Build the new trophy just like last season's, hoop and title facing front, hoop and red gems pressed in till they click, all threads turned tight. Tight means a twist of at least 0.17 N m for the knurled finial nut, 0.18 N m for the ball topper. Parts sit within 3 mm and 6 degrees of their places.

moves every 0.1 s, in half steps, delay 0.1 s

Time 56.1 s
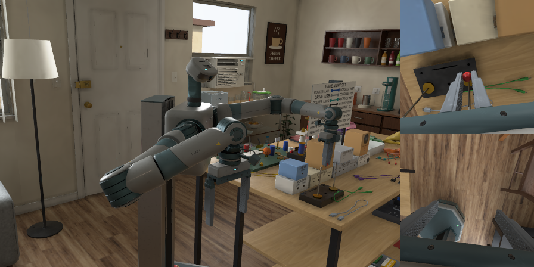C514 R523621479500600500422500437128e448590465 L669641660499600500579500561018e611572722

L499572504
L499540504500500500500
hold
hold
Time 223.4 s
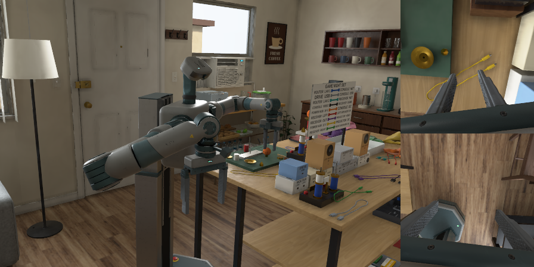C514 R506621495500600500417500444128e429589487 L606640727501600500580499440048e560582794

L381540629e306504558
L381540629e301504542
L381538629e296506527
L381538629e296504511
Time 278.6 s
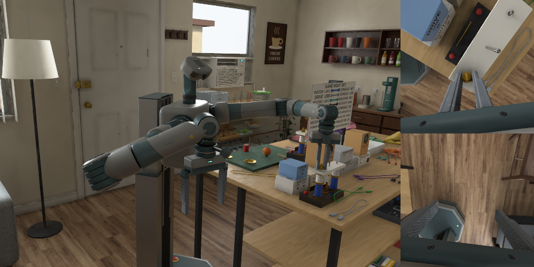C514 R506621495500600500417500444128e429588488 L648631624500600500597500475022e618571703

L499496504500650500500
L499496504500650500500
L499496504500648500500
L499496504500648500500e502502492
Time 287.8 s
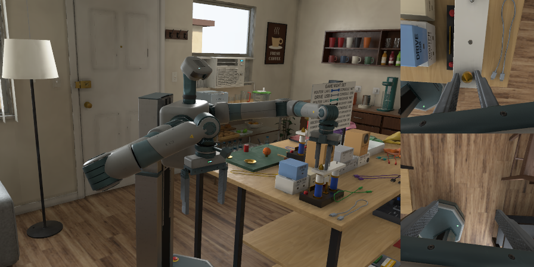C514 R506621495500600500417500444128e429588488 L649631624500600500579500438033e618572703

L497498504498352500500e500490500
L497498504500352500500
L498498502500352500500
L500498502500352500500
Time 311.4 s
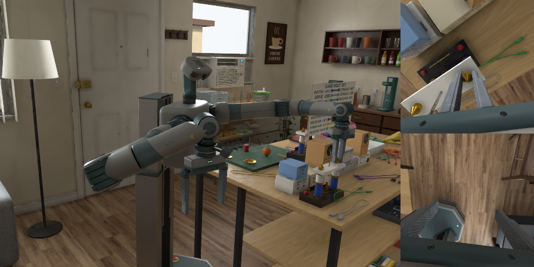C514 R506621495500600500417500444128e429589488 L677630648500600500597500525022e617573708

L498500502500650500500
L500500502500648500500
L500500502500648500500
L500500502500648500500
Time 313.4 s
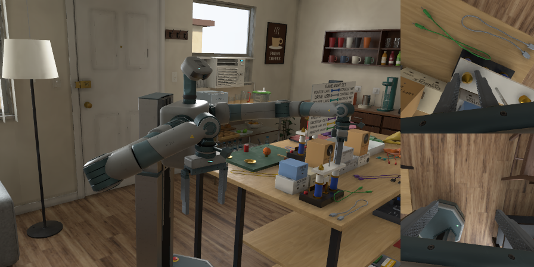C514 R506621495500600500417500444128e429589487 L677631648500600500479500402033e618574708

L497496504500352500500e498490498
L498498502500352500500
L500498502500352498500
L498498502500350500500
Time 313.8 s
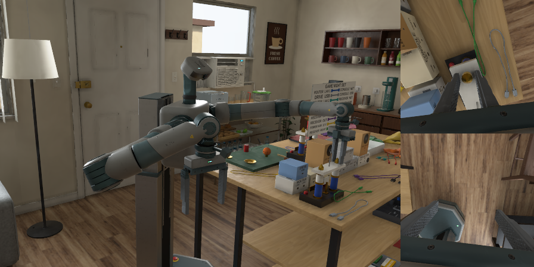C514 R506621495500600500417500444128e429589488 L677631648500600500557500418033e617573708

L498498502500350500500
L497500504500350500500
L499500504500352500500
L499498504500352500500
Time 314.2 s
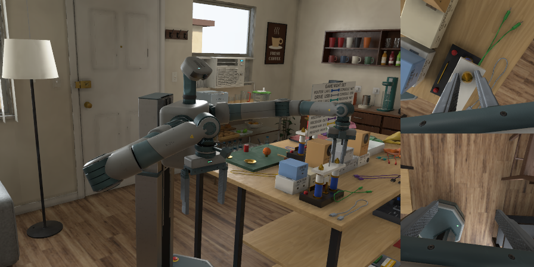C514 R506621495500600500417500444128e429589487 L677631648500600500597500476033e617573708

L499498504500352498500
L498498502500352498500
L498498502500352498500
L498498502498352500500
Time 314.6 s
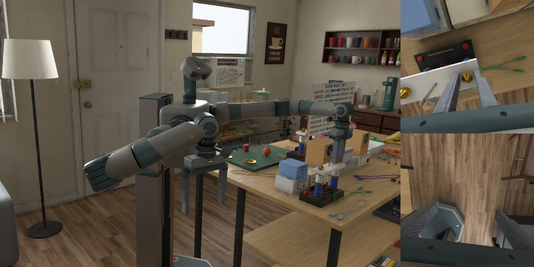C514 R506621495500600500417500444128e429589487 L677631648500600500584500554033e617572708

L499498504498350500500
L499498504500350500500
L497498504500350500500
L498498502500352500500
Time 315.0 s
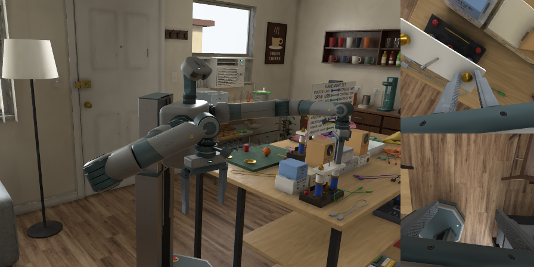C514 R506621495500600500417500444128e429589487 L677631648500600500517500599033e617572709

L498498502500352500500
L500498502500352500500
L500498502500352500500
L498498502500352500500
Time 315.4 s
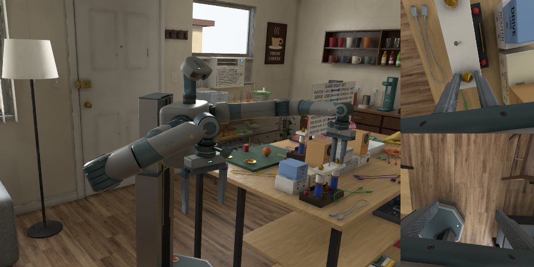C514 R506621495500600500417500444128e429589487 L677631648500600500432500573033e617572708

L498498502500350500500
L497498504500350500500
L497498504500358500500
L497498504500398500500
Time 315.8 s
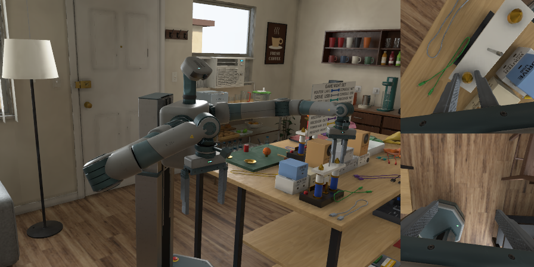C514 R506621495500600500417500444128e429589487 L677631648500600500400500499033e617572708

L498498502500448500482
L500498502500520500500
L498500502500582500500
L498500502500622500500
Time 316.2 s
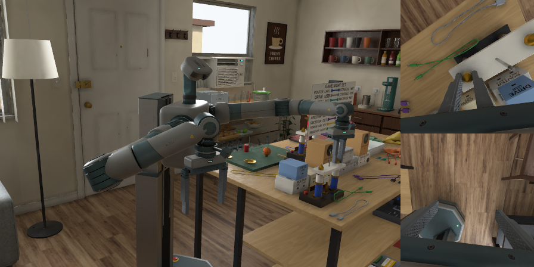C514 R506621495500600500417500444128e429589487 L677631648500600500404500471022e617572708

L498500502500640500500
L500498502500646500490
L500498502500648500500
L500498502500648500500
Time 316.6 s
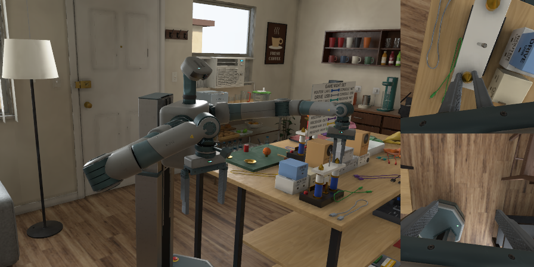C514 R506621495500600500417500444128e429589487 L677631648500600500413500550022e617572708

L500498502500648500500
L500498502500648500500
L500498502500648500500
L500498502500648500500
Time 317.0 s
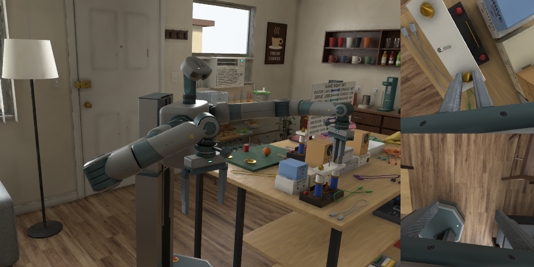C514 R506621495500600500417500444128e429589487 L677631648500600500467500594022e617573708

L500498502500650500500
L500498502500650500500
L500498502500650500500
L500498502500648500500
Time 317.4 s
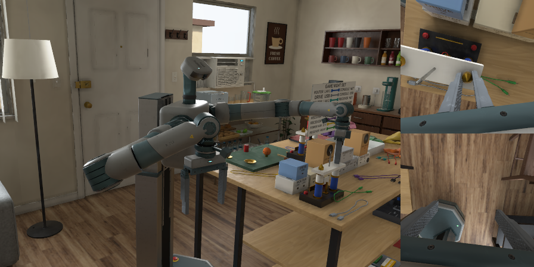C514 R506621495500600500417500444128e429589487 L677631648500600500556500583022e617573708

L500498502500648500500
L500498502500648500500
L498498502500648500500
L498498502500648500500
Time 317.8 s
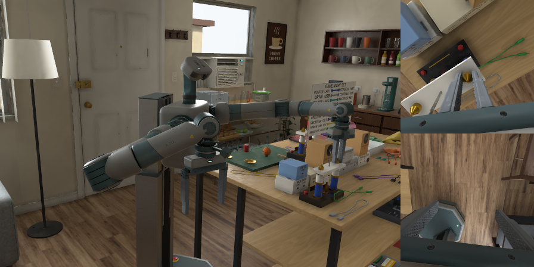C514 R506621495500600500417500444128e429589487 L677631648500600500599500516022e617574708

L498498502500650500500
L498498502500650500500
L498498502500650500500
L498498502500648500500
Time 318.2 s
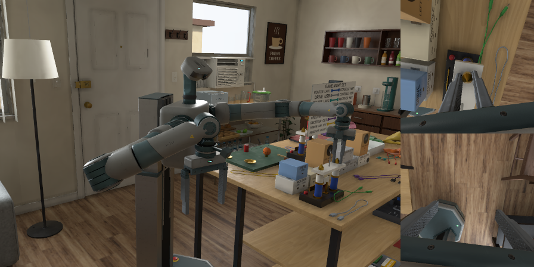C514 R506621495500600500417500444128e429589487 L677631648500600500579500438022e617574708

L498498502500648500500
L498498502500648500500
L498498502500648500500
L498498502500650500500
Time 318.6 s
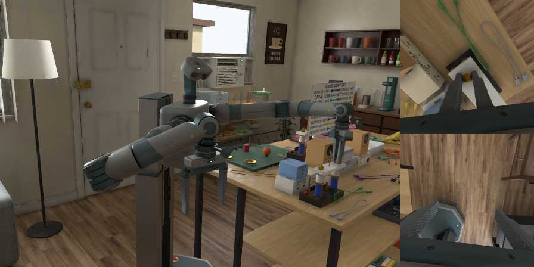C514 R506621495500600500417500444128e429589488 L677631648500600500509500400022e618574708

L498498502500642500500
L498498502500604500500
hold
hold
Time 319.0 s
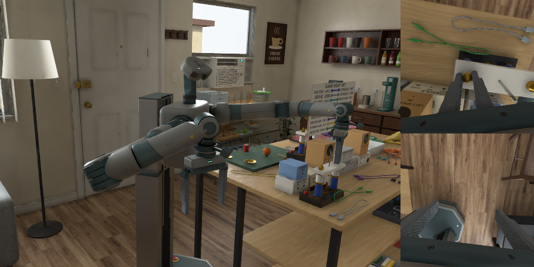C514 R506621495500600500417500444128e429589488 L677631648500600500442500418022e618574708

hold
hold
hold
L498498502500456500511e499492496
L498498502500410500500
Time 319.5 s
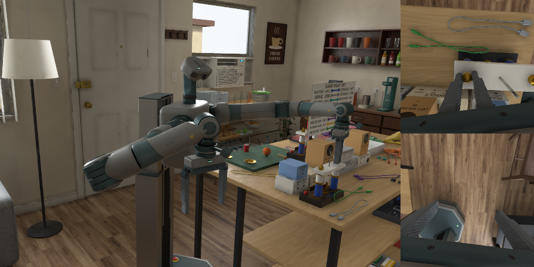C514 R506621495500600500417500444128e429589488 L677631648500600500437500422022e618574708

L499498504500374500500
L499498504500358500500
L499498504500354500500
L497498504500352500500
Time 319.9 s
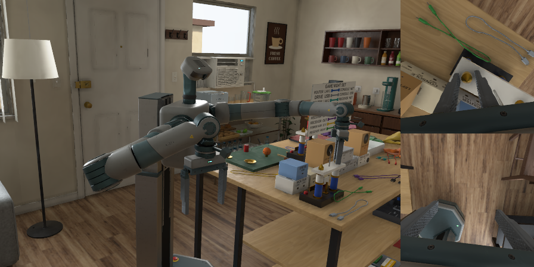C514 R506621495500600500417500444128e429589488 L677631648500600500489500401033e617573708

L497498504498352500500
L497498504498350500500
L499498504498350500500
L500498502500350500500
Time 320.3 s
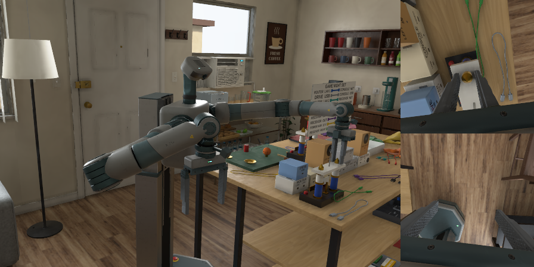C514 R506621495500600500417500444128e429589488 L677631648500600500565500424033e617573709

L500500502500352500500
L498498502500352500500
L498498502500352500500
L497498504500352500500
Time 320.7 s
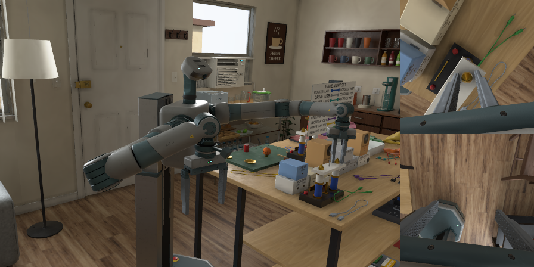C514 R506621495500600500417500444128e429589488 L677631648500600500600500497033e617573708

L497498504500352500500
L497498504500352500500
L498498502500350500500
L500498502500350500500
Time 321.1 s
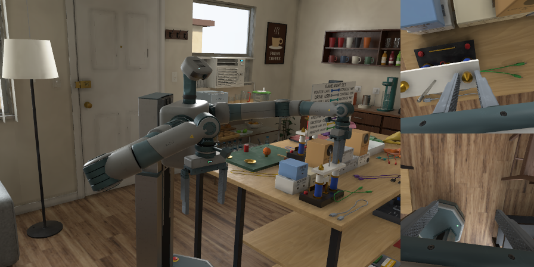C514 R506621495500600500417500444128e429589488 L677631648500600500571500571033e617573708

L500498502500350498500
L498498502500352498500
L497498504500352498500e501492496
L497500504500352500500
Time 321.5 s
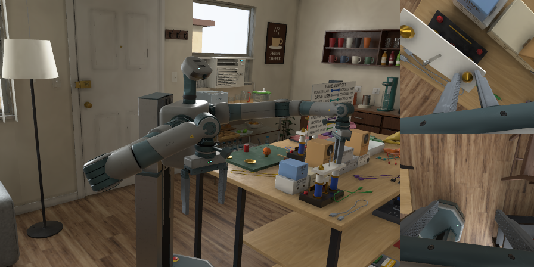C514 R506621495500600500417500444128e429589488 L677631648500600500496500600033e617573708

L499498504500352500500
L500498502500352500500
L500498502500350500500
L498498502500350500500
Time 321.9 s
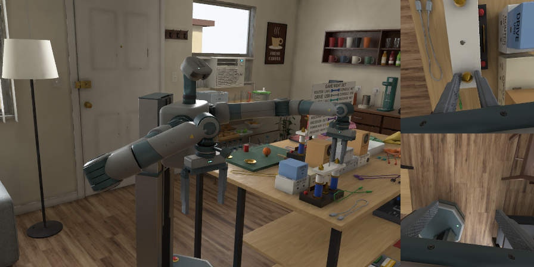C514 R506621495500600500417500444128e429589488 L677631648500600500424500565033e617572708

L497498504500350500500
L497498504500360500500
L497498504500398500500
L498498502500448500482
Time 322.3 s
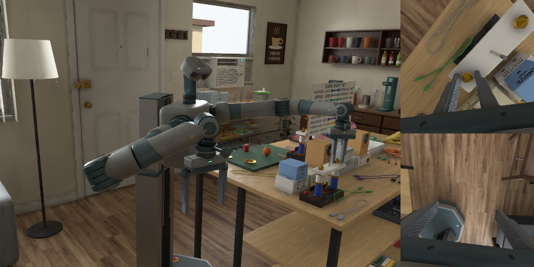C514 R506621495500600500417500444128e429589487 L677631648500600500401500489033e617572708

L498498502500520500500
L500498502500582500500
L498498502500622500500
L498498502500640500500
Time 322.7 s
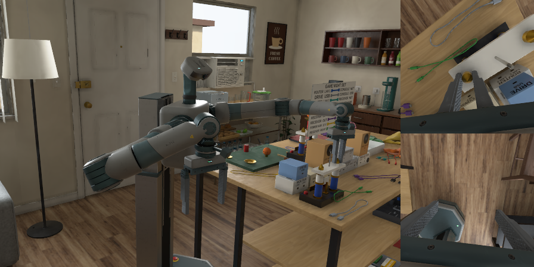C514 R506621495500600500417500444128e429589487 L677631648500600500401500483023e617572708

L498498502498646500490
L498498502498648500500
L498498502498650500500
L500498502500650500500
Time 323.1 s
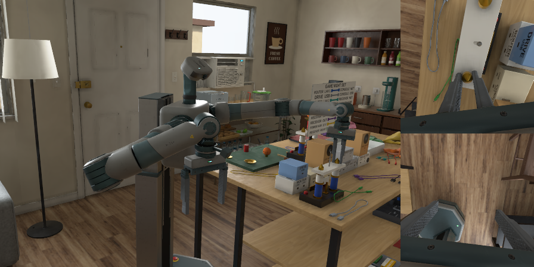C514 R506621495500600500417500444128e429589488 L677631648500600500418500558023e617572708

L500498502500650500500
L500498502500648500500
L500498502500648500500
L498498502500650500500
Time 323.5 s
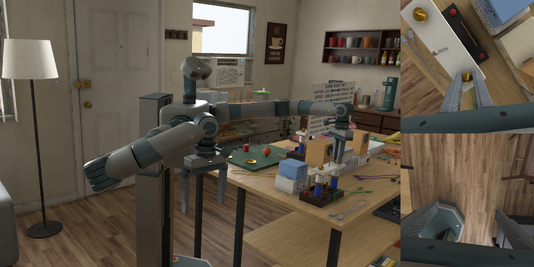C514 R506621495500600500417500444128e429589488 L677631648500600500487500599023e617573708

L498498502500650500500
L498498502500650500500
L498498502500650500500
L498498502500650500500
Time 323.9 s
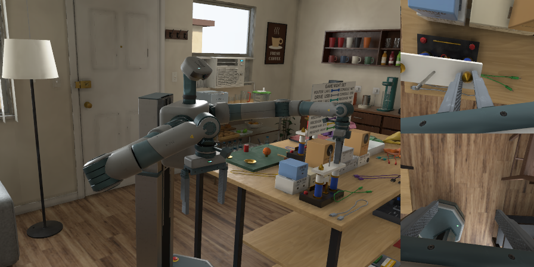C514 R506621495500600500417500444128e429589488 L677631648500600500564500577023e617573709

L498498502500648500500
L498498502500648500500
L498498502500648500500
L498498502500650500500
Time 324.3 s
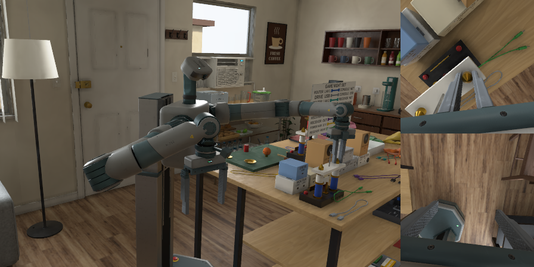C514 R506621495500600500417500444128e429589488 L677631648500600500600500505023e617574709

L498498502500650500500
L498498502500650500500
L498498502500650500500
L498498502500650500500
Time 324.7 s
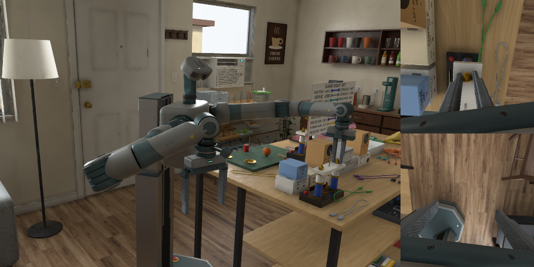C514 R506621495500600500417500444128e429589488 L677631648500600500578500438023e617574708

L498498502500650500500
L498498502500650500500
L498498502500648500500
L498498502500642500500
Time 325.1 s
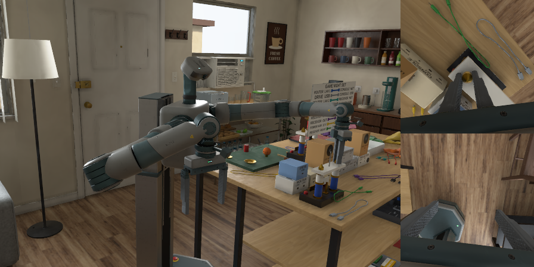C514 R506621495500600500417500444128e429589488 L677631648500600500507500400023e618574708

L498496502500604500500
hold
hold
hold
